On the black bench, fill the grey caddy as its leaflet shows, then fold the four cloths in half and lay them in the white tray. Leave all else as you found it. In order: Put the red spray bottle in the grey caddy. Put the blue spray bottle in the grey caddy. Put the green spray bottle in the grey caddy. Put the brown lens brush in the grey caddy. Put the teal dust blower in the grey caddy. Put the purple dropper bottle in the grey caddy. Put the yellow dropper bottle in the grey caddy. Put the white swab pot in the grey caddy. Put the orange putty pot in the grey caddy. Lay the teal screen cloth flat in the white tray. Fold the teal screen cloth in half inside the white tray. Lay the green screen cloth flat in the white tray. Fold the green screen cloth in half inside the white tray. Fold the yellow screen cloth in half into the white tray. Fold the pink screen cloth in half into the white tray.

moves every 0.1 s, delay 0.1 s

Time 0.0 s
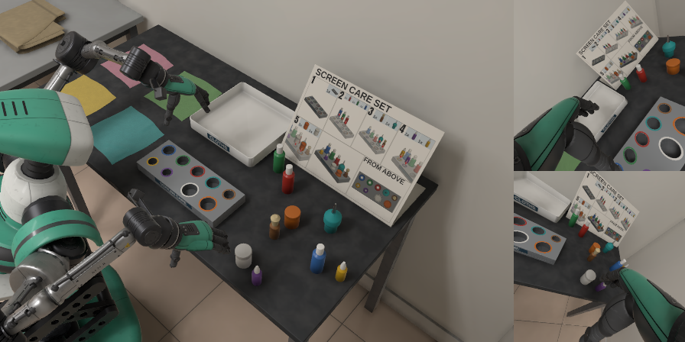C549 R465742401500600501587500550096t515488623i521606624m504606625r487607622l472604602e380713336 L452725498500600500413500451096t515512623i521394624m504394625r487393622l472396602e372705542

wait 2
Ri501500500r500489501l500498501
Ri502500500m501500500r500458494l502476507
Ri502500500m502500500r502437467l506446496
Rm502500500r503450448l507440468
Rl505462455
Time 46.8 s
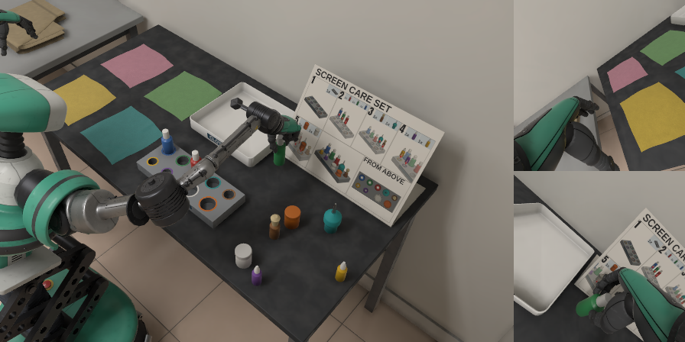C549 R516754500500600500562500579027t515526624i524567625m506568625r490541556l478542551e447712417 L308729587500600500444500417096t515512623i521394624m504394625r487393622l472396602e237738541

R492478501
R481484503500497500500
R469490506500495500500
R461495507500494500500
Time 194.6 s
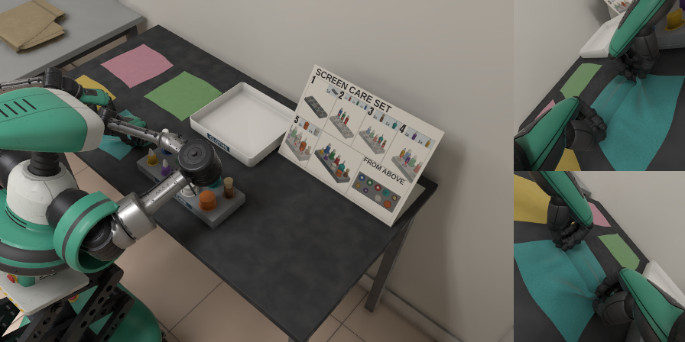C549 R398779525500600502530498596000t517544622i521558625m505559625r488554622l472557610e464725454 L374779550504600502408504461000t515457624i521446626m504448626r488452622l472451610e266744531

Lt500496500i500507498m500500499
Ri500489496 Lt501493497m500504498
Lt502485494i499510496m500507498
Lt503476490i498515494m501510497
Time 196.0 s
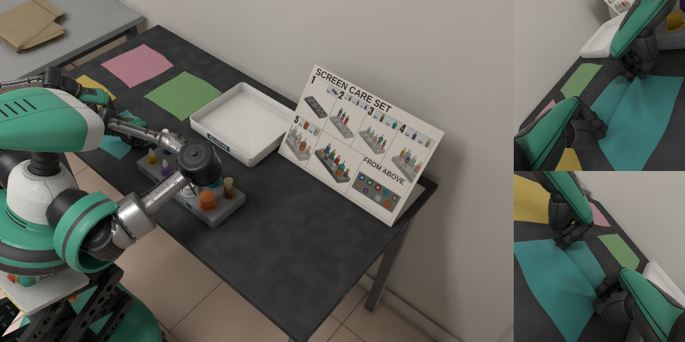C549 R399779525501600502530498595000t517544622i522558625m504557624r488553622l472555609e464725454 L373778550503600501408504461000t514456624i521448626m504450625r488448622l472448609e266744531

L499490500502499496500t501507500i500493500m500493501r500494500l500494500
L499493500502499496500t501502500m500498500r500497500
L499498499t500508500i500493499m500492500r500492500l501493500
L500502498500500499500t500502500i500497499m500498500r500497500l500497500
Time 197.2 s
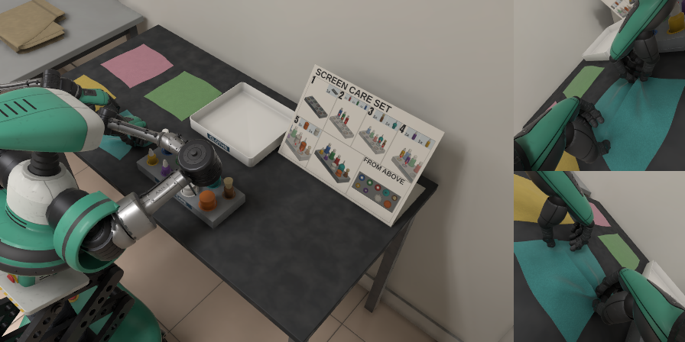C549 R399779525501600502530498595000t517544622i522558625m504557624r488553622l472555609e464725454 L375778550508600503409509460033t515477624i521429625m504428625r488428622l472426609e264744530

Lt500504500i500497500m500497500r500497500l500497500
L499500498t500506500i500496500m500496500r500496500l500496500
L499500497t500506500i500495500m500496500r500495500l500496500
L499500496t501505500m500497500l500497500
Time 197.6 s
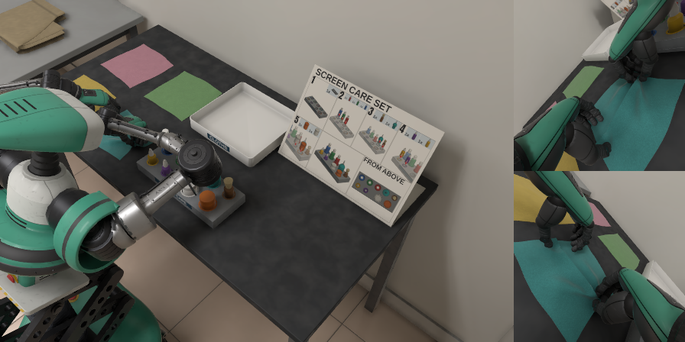C549 R399779525501600502530498595000t517544622i522558625m504557624r488553622l472555609e464725454 L374778549508600504409509460040t515480624i521426625m504425625r488425622l472423609e264744530

L499500497t501507500i500496500m500496500r500496500l500496500
L499500497t501507500i500496500r500496500l500496500
L499500497t501509500i500496500m501496500r500495500l500496500
L499499497i500496500m501496500r500496500l500497500
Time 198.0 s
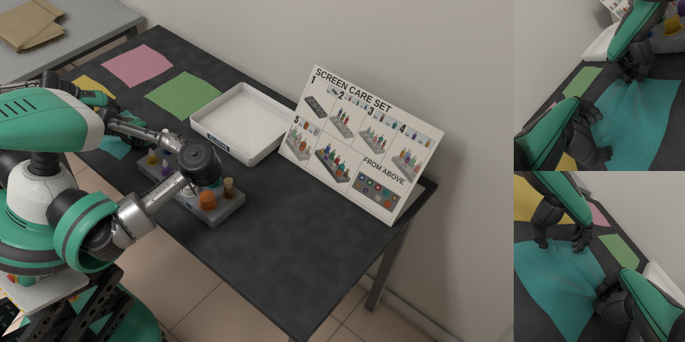C549 R399779525501600502530498595000t517544622i522558625m504557624r488553622l472555609e464725454 L374778548508600504409509460052t515487624i521420625m504420626r488420622l472417609e264744529

Lt501508500i500496500m500495500r500496500l501497500
Lt500506500i500496500m500496500r500496500l501496500
Lt500502500i500496500m500496500r500496500l501499500
Lt500499500m500498500l500498500
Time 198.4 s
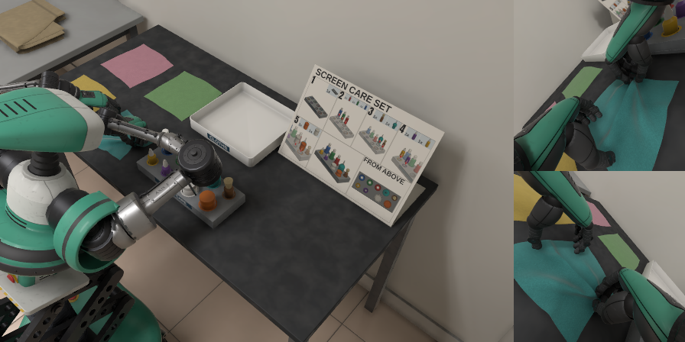C549 R399779525501600502530498595000t517544622i522558625m504557624r488553622l472555609e464725454 L374778547508600503409509460065t515495624i521415625m504415626r488414622l473412609e264744529

hold
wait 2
L500500499
L500499499
L500497499
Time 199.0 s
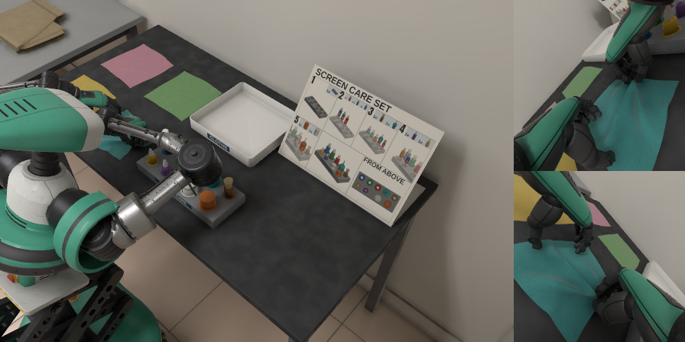C549 R399779525501600502530498595000t517544622i522558625m504557624r488553622l472555609e464725454 L374778547508600503409509460066t515494624i521413625m504413625r488413622l473411609e264744529

L500495500t500499500r500502500l500501500
L500494499t500494500i500502500m500501500r500506500l500506500
L499494500t500497500m500502500r500502500l500500499
L499495504t500497500m500501500r500502500l500501500
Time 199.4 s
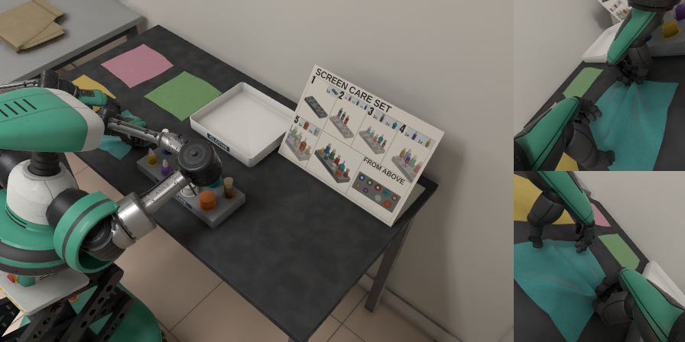C549 R399779525501600502530498595000t517544622i522558625m504557624r488553622l472555609e464725454 L374776547508600504409509460064t516492624i521413625m504414625r488415622l473414610e264744529

L499497509t500491500i500505500m500504500r500503500l500502500
L501499509t499496500m500505500r500503500
L504501507t500495500i500503500m500502500r500503500l500503500
L504503505t500501500i500502500m500502500
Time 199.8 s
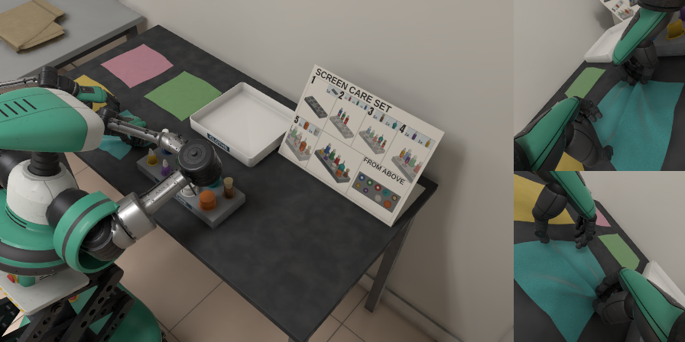C549 R398779525501600502530498595000t517544622i522558625m504557624r488553622l472555609e464725454 L374775549508600503409509460052t515485624i521418625m504418626r488419622l473417609e264744530

L503505503t500497500i500502500
L501506502t500491499i500505499m500504499
L500505501t500501500i500501500m500502500
L500504500
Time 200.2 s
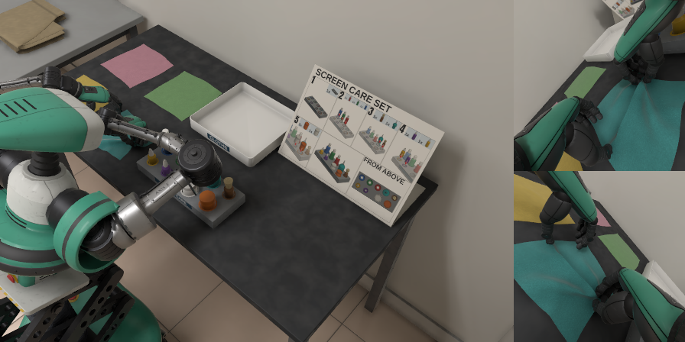C549 R398779525501600502530498595000t517544622i522558625m504557624r488553622l472555609e464725454 L375777551508600503409509460046t515482624i521421625m504420625r488420622l473418609e265744531

L500503500
L500502500
hold
Lt499500500r500503500l500502500
Lt500496500i500503500m500502500r500507500l500507500
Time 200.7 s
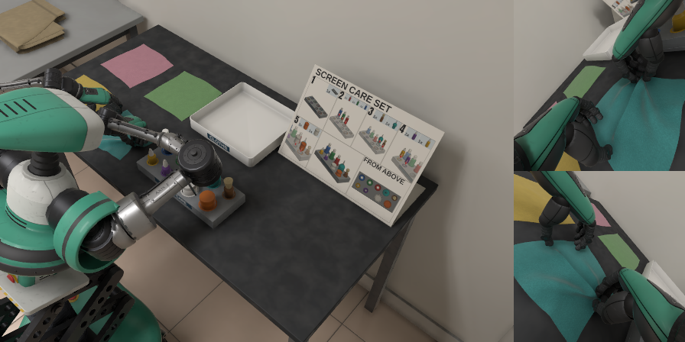C549 R399779525501600502530498595000t517544622i522558625m504557624r488553622l472555609e464725454 L375778551508600503409509460048t515484624i521421625m504421626r488420622l473418609e265744531

Lt500498500i500502500m500503500r500502500l500501500
Lt500497500i500502500m500501500r500504500l500504500
Lt501489498i500505499m500503499r500503500l500504500
Lt500498500i500502500m500501500r500502500l500503500
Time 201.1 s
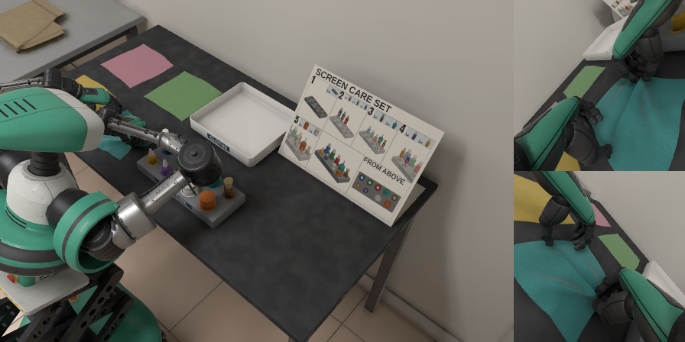C549 R398779525501600502530498595000t517544622i522558625m504557624r488553622l472555609e464725454 L375778551508600503409509460045t515483624i521423625m504423625r488425622l472423609e265744531

Lt500493499i500504499m500504499r500504500l500504500
Lt499502501i500499500m500499500r500501500l500500499
Lt500496500i500502500m500501500r500503500l500502500
L500500500t500501501i500500501m500501501r500499500l500499500
Lt500497500i500501500m500501500r500501500l500502500
Lt500489498i500505499m500503499r500502500l500503500
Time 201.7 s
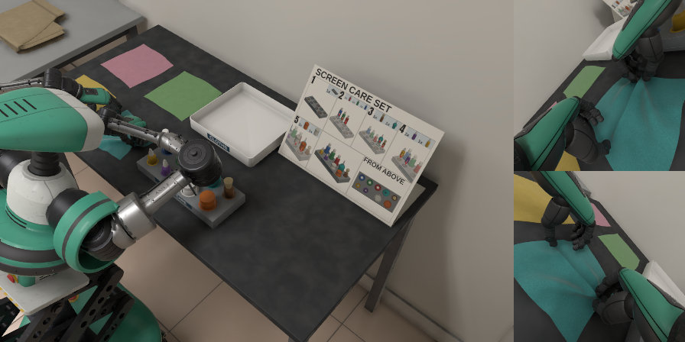C549 R399779525501600502530498595000t517544622i522558625m504557624r488553622l472555609e464725454 L375778551508600504409509460035t515476624i521427625m504426625r488429622l472427609e265744531

Lt501487497i500507499m500504499r500503500l500503500
Lt501484495i500509498m500505499r500503500l500502500
Lt499506502i500499501m500500501r500501500
Lt499510503r500502500l500502500
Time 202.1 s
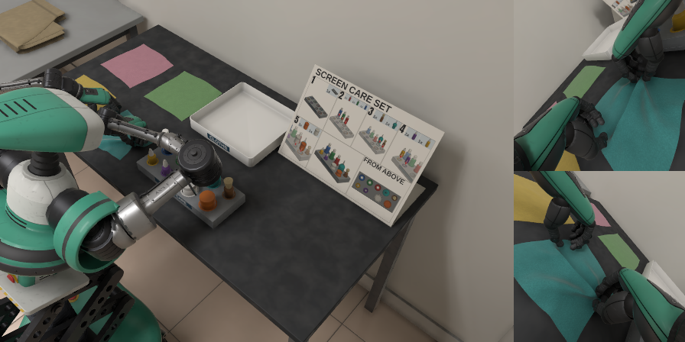C549 R399779525501600502530498595000t517544622i522558625m504557624r488553622l472555609e464725454 L375778551508600503409509460016t516463621i521434624m504430624r488432622l472430609e265744531

L500501500t500505502i500499501m500500501r500503500l500503500
Lt500502501i500501500m500502500r500502500l500502500
Li500503500m500505500
Lt500497500m500501500r500502500l500502500
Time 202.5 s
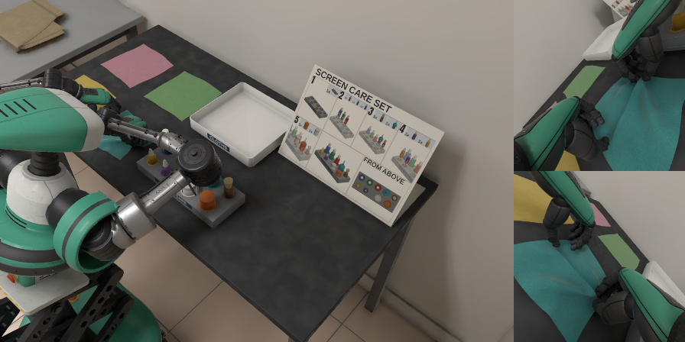C549 R398779525501600502530498595000t517544622i522558625m504557624r488553622l472555609e464725454 L375778551508600504409509460024t515470624i521433625m504431625r488434622l472432609e265744531

Lt501490498i500505499m500502499l500503500
Lt502483495i500508498m500504499r500503500
Lt502482493i499510497m500505498l501502500
Lt501489496m500504499r500502500l501502500
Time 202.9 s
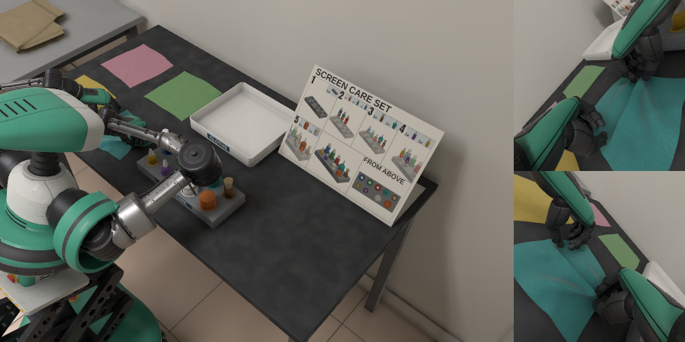C549 R399779525501600502530498595000t517544622i522558625m504557624r488553622l472555609e464725454 L375779551508600503409509460006t516458621i521440624m504435624r488437622l472435609e265744531

Lt498513504i500494502m500498501r500499500l500499500
Lt498517506i501494503m500500502
Lt499514504i501495502l500498500
hold
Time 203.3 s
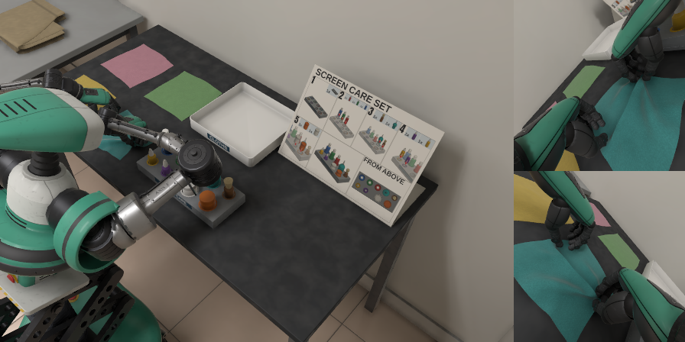C549 R399779525501600502530498595000t517544622i522558625m504557624r488553622l472555609e464725454 L375779551508600504409509460015t515466624i521437626m504436625r488437622l472435609e265744531

Lt500504501
hold
Lt500503501
L499499500t500505501i500499500m500499500r500499500l500499500
L499495500
L500492500t500508500i500497500m500497500r500496500l500497500
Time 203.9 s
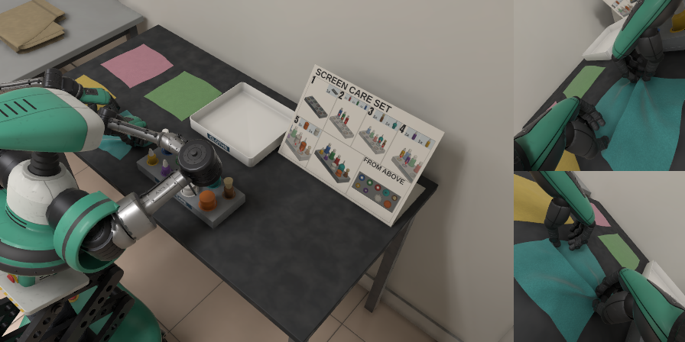C549 R399779525501600502530498595000t517544622i522558625m504557624r488553622l472555609e464725454 L375778551508600503409509460017t515469624i521436625m504437626r488436622l473434609e265744531

L500491500t500503500m500497500
L500492500t500503500i500496500m500496500r500496500l500496500
L500494499500500501500t500501500i500496500m500496500r500497500l500496500
L500497498t500503500i500496500m500496500r500496500l500495500
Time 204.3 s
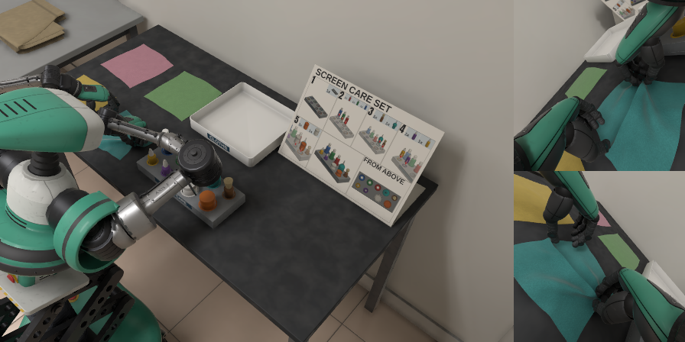C549 R398779525501600502530498595000t517544622i522558625m504557624r488553622l472555609e464725454 L375775551508600504409509460028t515475625i521432625m504432626r488432622l472430609e265744531

L500499498499500501500t500503500i500496500m500496500r500496500l500496500
L499500498499500501500t500503500m500497500r500496500l500497500
L500500498499500501500t500504500i500496500m500496500r500496500l500496500
L500500498
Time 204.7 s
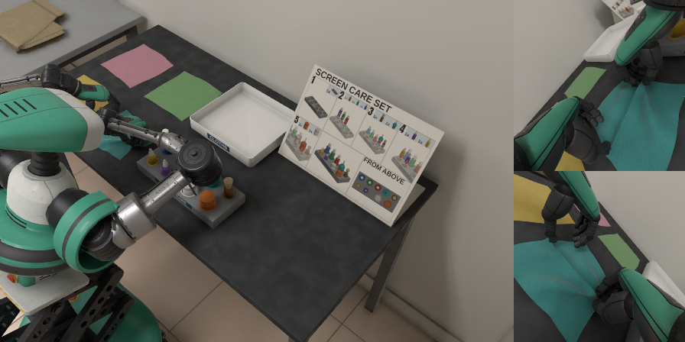C549 R399779525501600502530498595000t517544622i522558625m504557624r488553622l472555609e464725454 L375775550506600503409507460036t515478625i521428625m504428626r488427622l472425609e266744532

L500499499500500501500t500505500i500495500m500495500r500495500l500495500
L499499498500500502500i500497500m500497500r500497500l500497500
L500500498499500502500t500506500i500495500m500494500r500495500l500495500
L500500498t500503500i500497500m500497500r500498500l500498500
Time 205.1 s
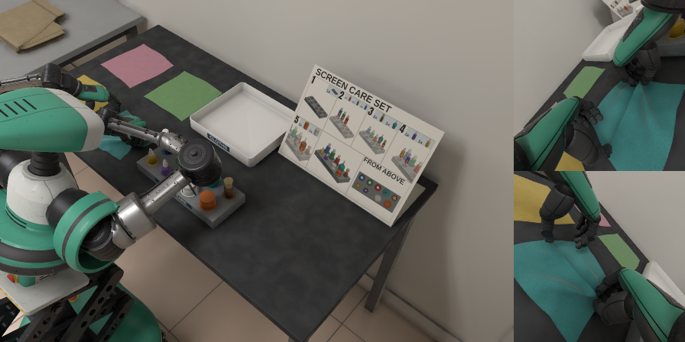C549 R398779525501600502530498595000t517544622i522558625m504557624r488553622l472555609e464725454 L375774549505600502408505460045t515483625i521423625m504423626r488422622l472420609e267744533

L499500499499500501500t500506500i500494500m500494500r500494500l500495500
L499500498t500503500i500497500m500498500r500497500l500497500
L500500498500500501500t500506500i500494500m500494500r500494500l501496500
L500501498500500501500t501503500i500497500m500497500r500497500l500497500
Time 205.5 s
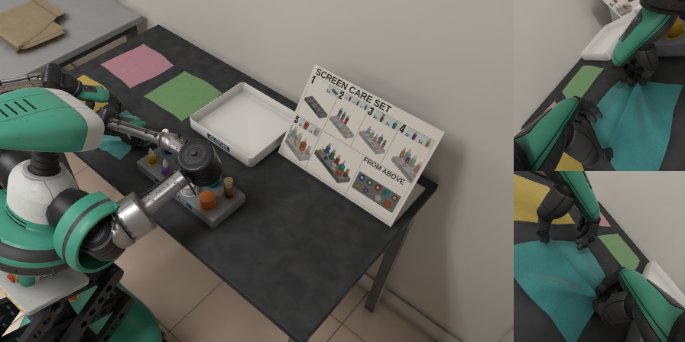C549 R398779525501600502530498595000t517544622i522558625m504557624r488553622l472555609e464725454 L375775548503600501408503460056t514489625i521417626m504417626r487417622l472415609e267744533

L500501498499500502500t501506500i500494500m500494500r500494500l501496500
L499502499
L500502500t500506500i500494500m500494500r500494500l500496499
L500502500t500505500l500495498
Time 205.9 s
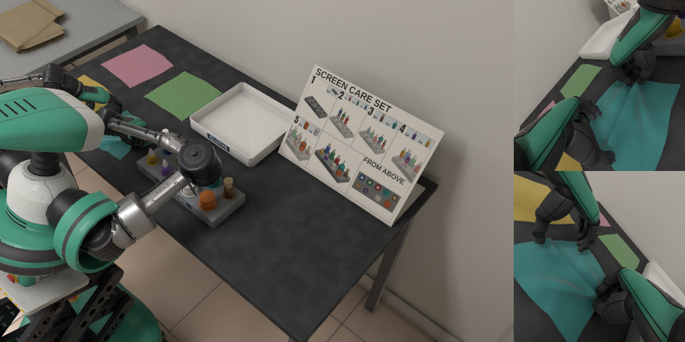C549 R399779525501600502530498595000t517544622i522558625m504557624r488553622l472555609e464725454 L374775548501600500408501460067t515494625i522412626m504412626r487411622l473410609e268744534

L500503500t500506500i499495500m500495500r500495500l499494498
L500504500t500506500i499495500m500495500r500495500l500495498
L500504500t500505500i500495500m500495500r500495500l499495498
L500504500i500496500m500496500r500496499l500496498
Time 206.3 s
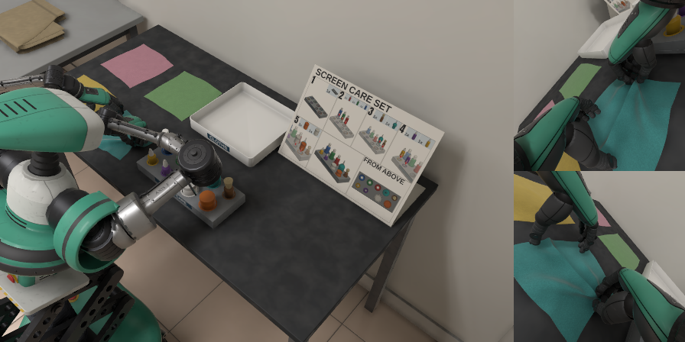C549 R399779525501600502530498595000t517544622i522558625m504557624r488553622l472555609e464725454 L374776548501600500408501460081t515501625i521405626m504406626r487405622l472405607e268744534

L500504500i500498500
L500504500r500499500
L500504500
L500503500
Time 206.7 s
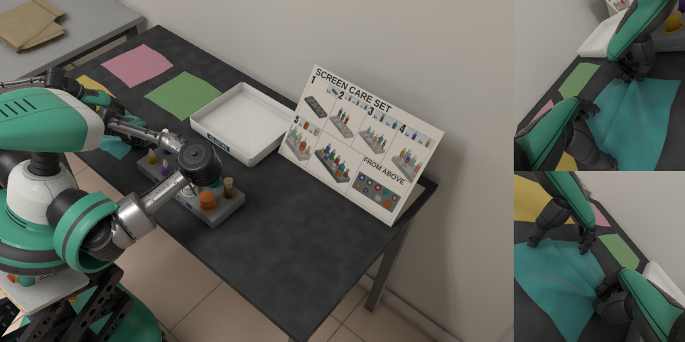C549 R399779525501600502530498595000t517544622i522558625m504557624r488553622l472555609e464725454 L375778548501600500408501460088t515504625i521401626m504402626r487401622l473403606e268744534

L500503500
L499503500
hold
Lt500501500
L500503500t500498500i500501500r500504500l500501501
Lt500493501i500504501m500502500r500505500
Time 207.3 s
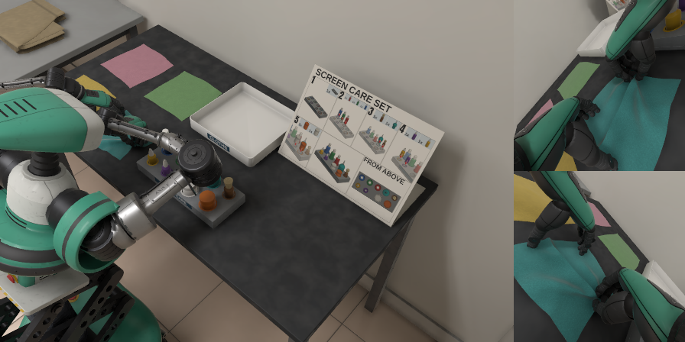C549 R399779525501600502530498595000t517544622i522558625m504557624r488553622l472555609e464725454 L374779548501600500408501460088t515504625i521401626m504402626r487401622l473403606e268744534

Lt500490501i500505501
Lt500491502r500502500l500501501
Lt500486502i500504501m500504500
Lt501479501i500507501m500506500
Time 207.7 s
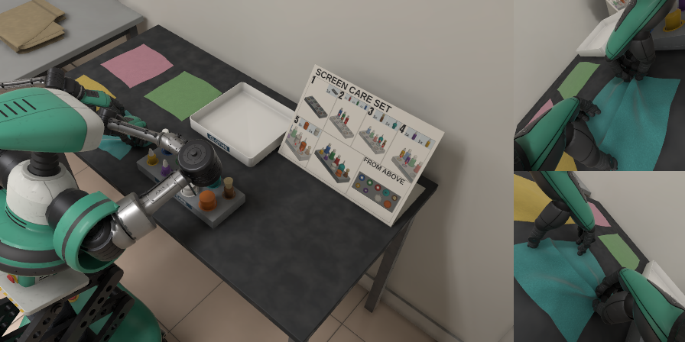C549 R398779525501600502530498595000t517545622i522558625m504557624r488553622l472555609e464725454 L374779548501600500408501460084t515503625i521406626m504402626r487406622l473405607e268744534

Lt501478501i500507501
Li500507500m500504500r500501500
Lt501482500i500506500m500503500r500502500l499500500
Lt501483499i500505499m500503500r500503500
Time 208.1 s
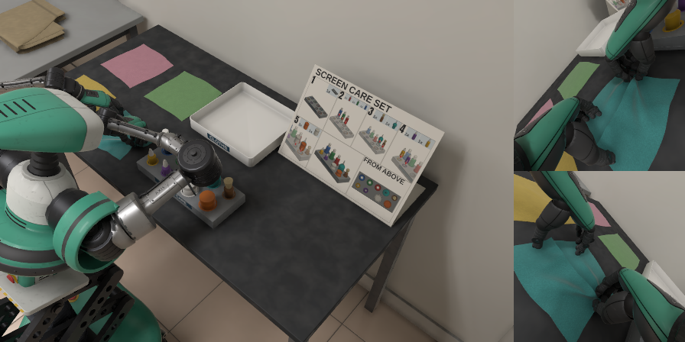C549 R398779525501600502530498595000t517545622i522558625m504557624r488553622l472555609e464725454 L374779548500600500408500460069t515494626i521412627m504408626r487407622l473407608e268744534

Ll499501500
Lt501484498i500504499m500503499r500503500l500501500
Lt502483498i500505499m500505499r500505500l500502500
Lt502483497i500506499m500506499r500506500l500503500
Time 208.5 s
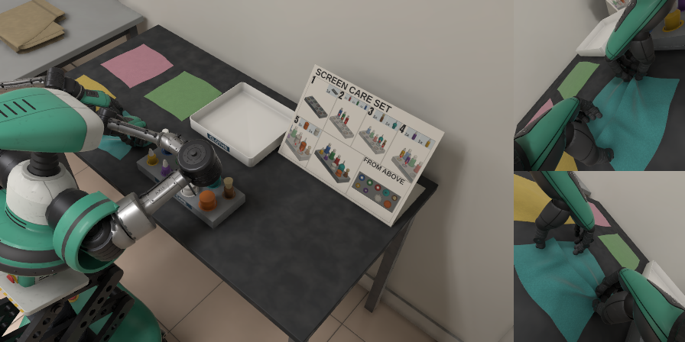C549 R398779525501600502530498595000t517545622i522558625m504557624r488553622l472555609e464725454 L374779548500600500408500460059t514488625i521417626m504412625r487410622l473413610e268744534

Lt502484497i500508499m500508500r500510500l499506499
Lt501489498m500508500r500511500l499507499
Lt500497500i500504500r500507500l500507499
Lt499507501i500499500m500499500r500499500l500498499
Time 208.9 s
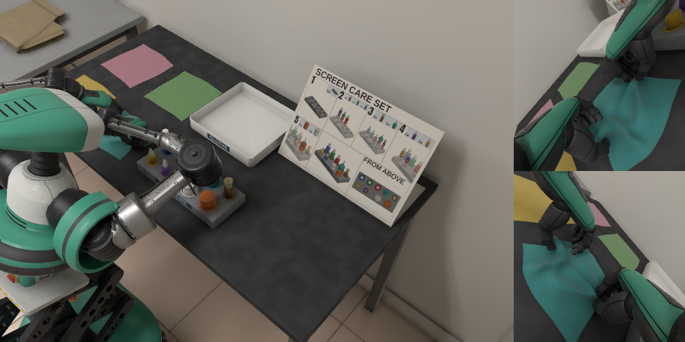C549 R398779525501600502530498595000t517544622i522558625m504557624r488553622l472555609e464725454 L375779548501600500408501460036t516474623i521423625m504421625r488422622l473422610e268744534

Lt499514501i500494500m500495500r500493500l500494500
Lt499517501i500493500m500494501r500493500
Lt499518501i500493500r500495500l500495500
Lt500517501i500497500l500496500
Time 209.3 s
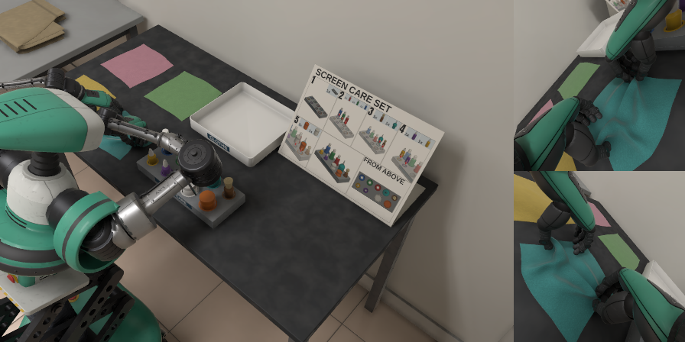C549 R398779525501600502530498595000t517545622i522558625m504557624r488553622l472555609e464725454 L375779548501600500408501460049t515481623i521417625m504417625r487416622l473416610e268744533

Lt500516501m500499500
Lt500514500m500499500
Lt500513500
Lt501512500
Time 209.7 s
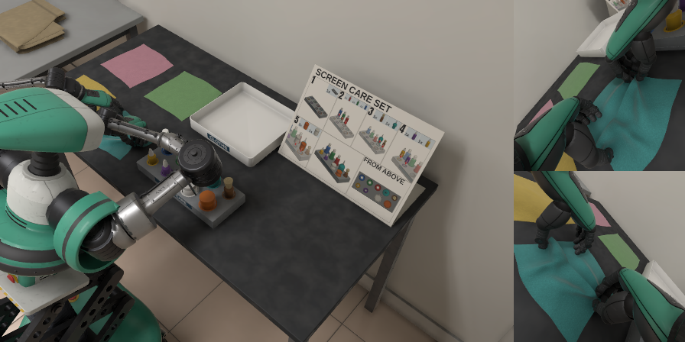C549 R398779525501600502530498595000t517545622i522558625m504557624r488553622l472555609e464725454 L375779548501600500408501460060t515490624i521416625m504416625r487415622l472413610e268744534

Lt501500500i500502500m500501500r500505500l500504500
Lt501489499i500506500m500503499r500506500l500506500
Lt501480498i500510500m500505499
Lt502477497i500510499m500506499r500503500l500503499
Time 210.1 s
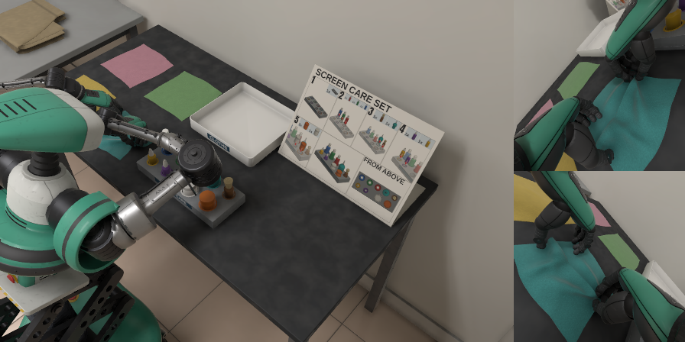C549 R398779525501600502530498595000t517545622i522558625m504557624r488553622l472555609e464725454 L374779548500600500408500460057t515490624i521419625m504418625r487420622l473418610e268744534

Rt501513494 Lt501482498m500505500r500504500l500504500
Lt501492499i500505499m500505500r500507500l500507500
Lt500501501i500504500m500505500r500508500l500507500
Lt500503501l500506500
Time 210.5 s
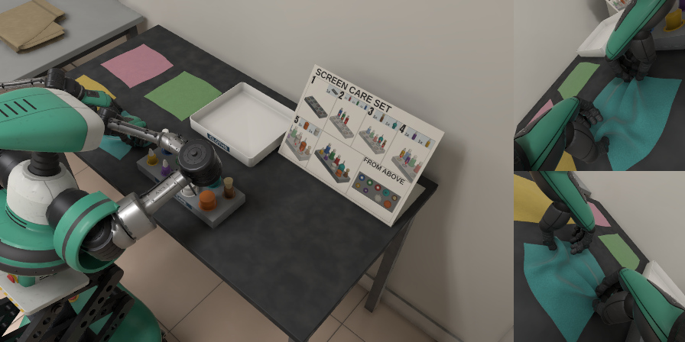C549 R398779525501600502530498595000t517545622i522558625m504557624r488553622l472555609e464725454 L375779548501600500408501460032t516471622i521427624m504424624r487426622l472424609e268744533

Lt500504501r500504500
L500501500i500501500
L500499500499500502500t499506502i500500501m500500501r500498500l500498500
L501498501499500504500t499507502m500501501r500496500l500496500
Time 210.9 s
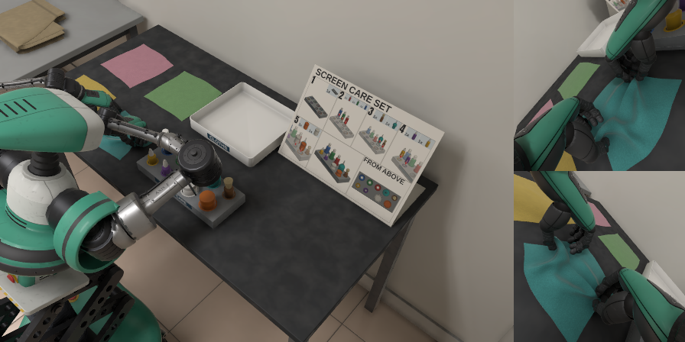C549 R398779525501600502530498596000t517545622i522558625m504557624r488553622l472555609e464725454 L375779548501600500408501460031t516473623i521428625m504427624r488431622l472429609e268744533

L502498501498500504500l500497500
L503499502498500503500t500499500i500501500m499500500r500502500l500502500
L504499502499500503500t501491498i500504499m500501499r500506500l500506500
L504499502499500503500t501484496i500507498m500503499
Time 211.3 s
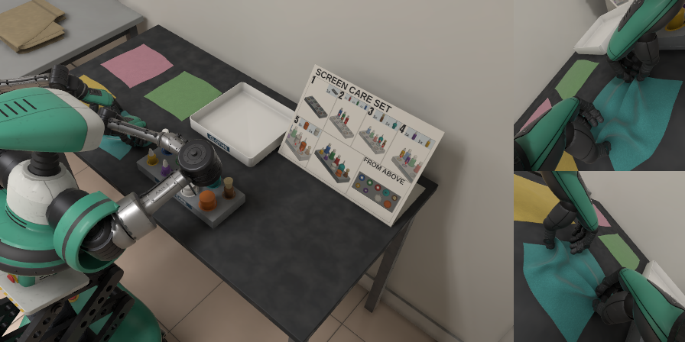C549 R398779525501600502530498596000t517545622i522558625m504557624r488553622l472555609e464725454 L375779548496600498408495460034t515477625i521428625m504428625r487429622l472427609e271744537

Lt502479495i500510498m501505499
L502500501t501484495i500508498m500505499
L502500501t499509503i500497502m500500501
L502500501t498513504i500498502m500502501r500502500l500502500
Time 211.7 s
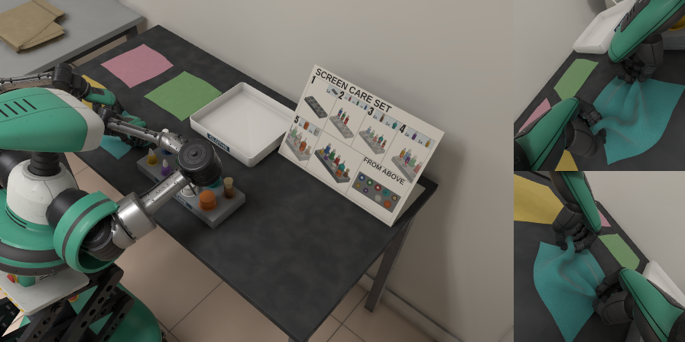C549 R398779525501600502530498596000t517545622i522558625m504557624r488553622l472555609e464725454 L376778549494600497409493460006t517456619i521438623m504433624r488433622l472431609e273744539

L502500501t499512504m500503501
L502500501t500502501i500503500m500504500r500503500l500503500
L502500501i500501500m499500500r500504500l500504500
L502500501t501492498i500504499m500501499r500505500l500505500
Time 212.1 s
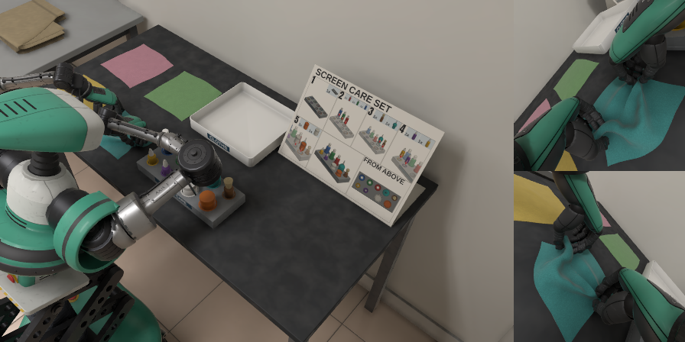C549 R398779525501600502530498596000t517545622i522558625m504557624r488553622l472555609e464725454 L377778549494600497409493460019t515470624i521436625m504435625r488435622l472433610e274744540

L502500501t500499500i500502500m500502500r500502500l500502500
L502500501t500498501i500504501m500504501r500503500l501503500
L502500501i500503501
L502500501t500497501i500505500m500505500r500504500l500503500
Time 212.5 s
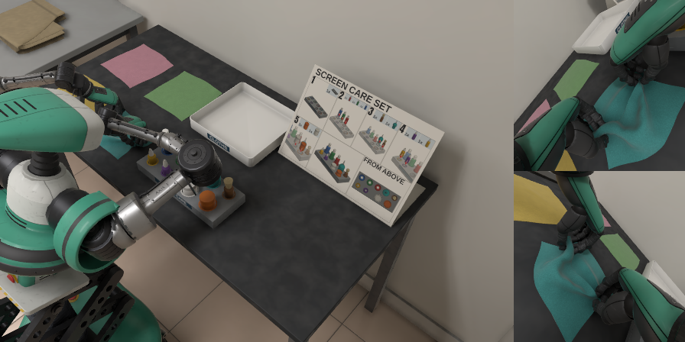C549 R398779525501600502530498596000t517545622i522558625m504557624r488553622l472555609e464725454 L378778550494600497409493460013t515467624i521440626m504438626r488440622l472438610e275744540

Lt500499499i500503499m500501499l500503500
L501500500t500490497i500507498m500504499r500506500l500506500
Lt501486495i500508497m500504498
Lt500501501i500501501m500501501r500503500l500502500
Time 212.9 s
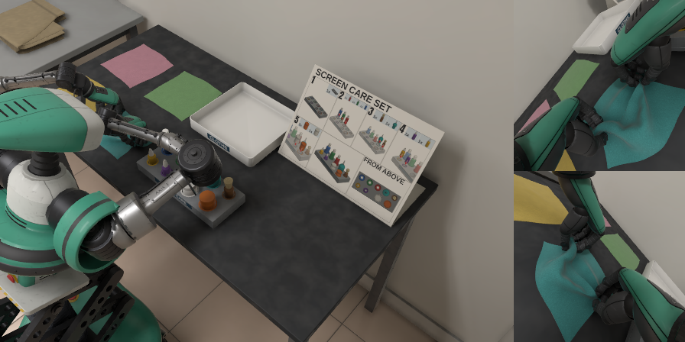C549 R398779525501600502530498596000t517545622i522558625m504557624r488553622l472555609e464725454 L379778550494600497409493460002t515461623i521446625m504442625r487446622l472444610e276744541

Lt500505502i500498501m500503501r500506499l500506500
Lm500503501
Lm500505500r500505500
Lm500506500
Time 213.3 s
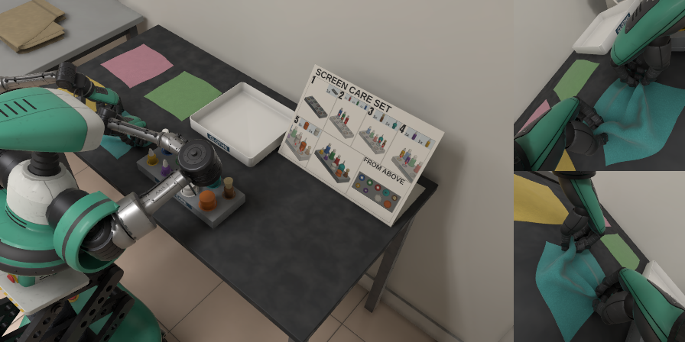C549 R398779525501600502530498596000t517545622i522558625m504557624r488553622l472555609e464725454 L379778550494600497409493460004t515464625i521445626m504445626r487451621l472449610e276744541

Lm500505500
Lm500506500
Lt500490498i500505499m500502499r500499500
Lt501482494i500509497m501503497
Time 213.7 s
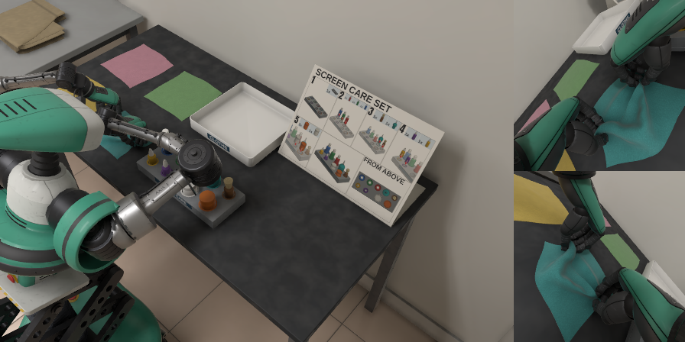C549 R398779525501600502530498596000t517545622i522558625m504557624r488553622l472555609e464725454 L379778550494600497409493460001t515464625i521444626m504452626r487453622l472451610e276744541

Lt502477491i499512496m501504497
Lt502479491
Lr500501500
Li499511495
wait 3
